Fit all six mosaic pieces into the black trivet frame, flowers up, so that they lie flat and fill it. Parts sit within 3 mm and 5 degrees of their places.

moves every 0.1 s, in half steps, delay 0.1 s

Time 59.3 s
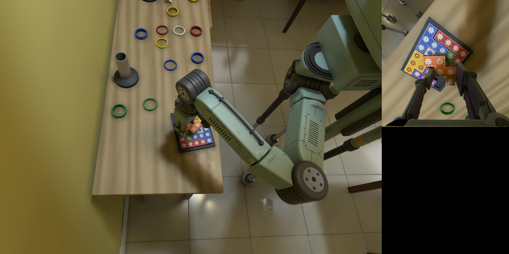C566 R513685332500600499428500430047e580637272

R489518534501566502500e469518512
R493512523500550500500
R494508515500532500500
R497504505500516500500
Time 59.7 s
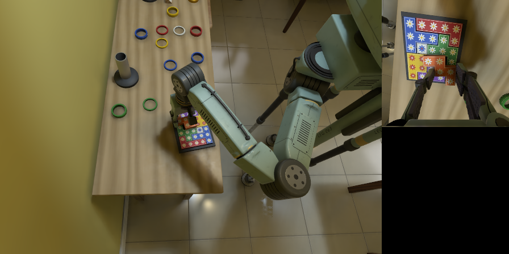C566 R510689339500600500405500470047e573641275

hold
hold
hold
hold
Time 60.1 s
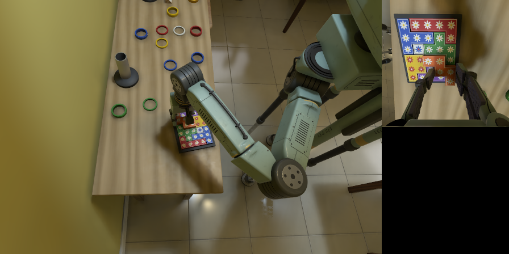C566 R510689340500600500403500477047e572641275

R501502502
R500504500
R500506500
R500508500
R500510500
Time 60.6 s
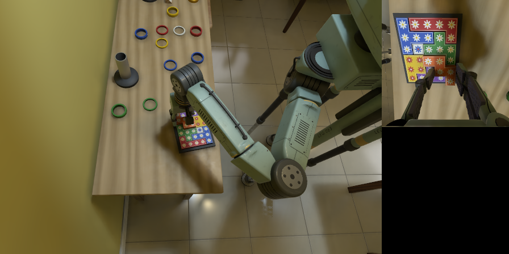C566 R510690340500600500403500477047e572642275

R500510500
R500508500
R500506500
R500504500
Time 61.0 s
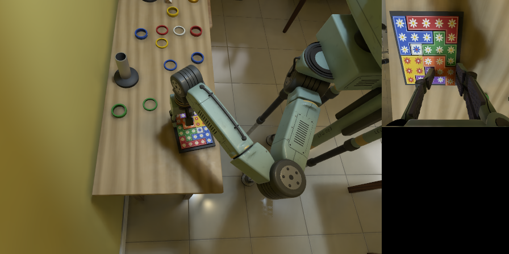C566 R510692340500600500403500477047e572643275

hold
hold
hold
R500500500498500501510
R500500500498500501507
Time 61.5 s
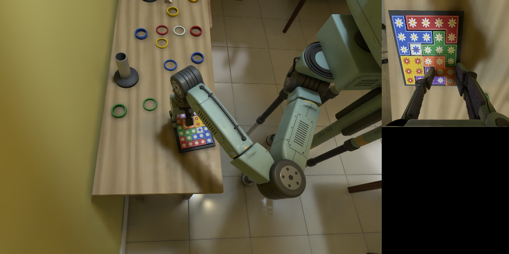C566 R510693340500600500403500477047e572643275

R500500500500500500500
hold
hold
hold
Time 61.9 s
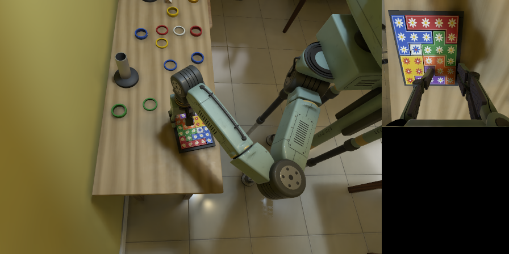C566 R510693340500600500403500477054e572643275

R500486500
R500470500500500500530
R500446500e498466504
R500430500e504438505
R500422500e509420508
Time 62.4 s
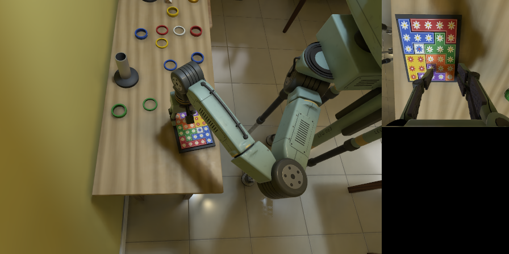C566 R510688340500600500403500477054e572640275

R500428500e508432509
R500444500e503460507
R500464500e498484504
R500484500
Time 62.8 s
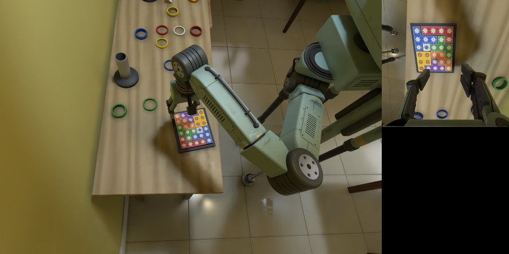C566 R510672340500600500403500477073e573627277

hold
R500500500
hold
hold
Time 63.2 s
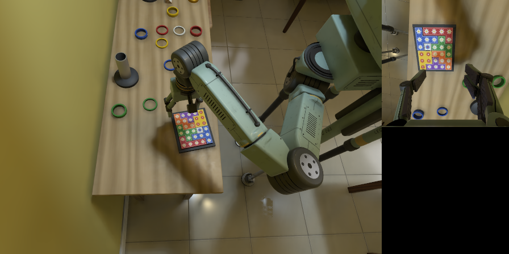C566 R510670340500600500403500477084e573626277

hold
hold
hold
hold
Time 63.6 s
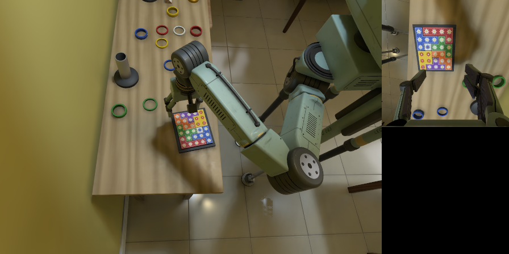C566 R510670340500600500403500477084e573626277

hold
hold
hold
hold
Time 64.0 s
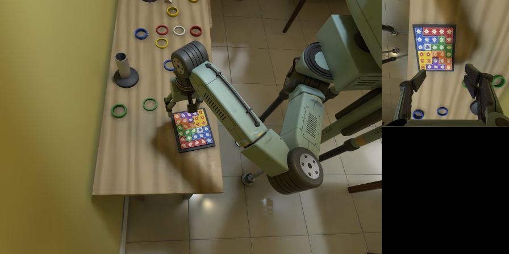C566 R510670340500600500403500477084e573626277

done
